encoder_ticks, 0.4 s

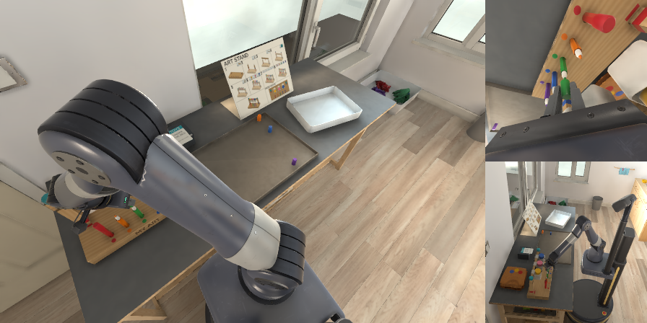R joints -44 42 87 -26 50 -82, 452 277 164, 27 -21 -94, 60 80 -1, 18. Torso joints 527. Base. Camera 4 117 784, 51 -31 -80, -52 -86 0
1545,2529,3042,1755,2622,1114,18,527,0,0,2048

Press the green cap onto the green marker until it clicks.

1545,2543,3044,1749,2608,1124,9,527,0,0,2048
